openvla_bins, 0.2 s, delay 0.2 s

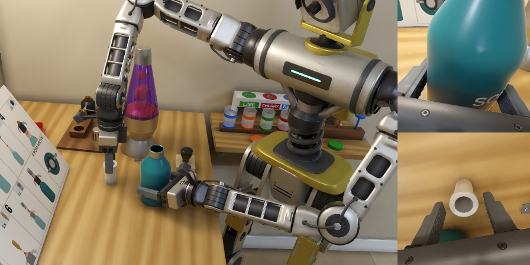R -251 85 1073, -11 85 52, -9 -53 85, 54. L -132 138 1052, -86 -14 49, 50 -40 77, 82. Base. Camera 728, 11 -85 -52

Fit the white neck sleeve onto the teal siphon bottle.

129 125 127 128 128 128 68 128 128 128 128 128 128 162 128 128 128
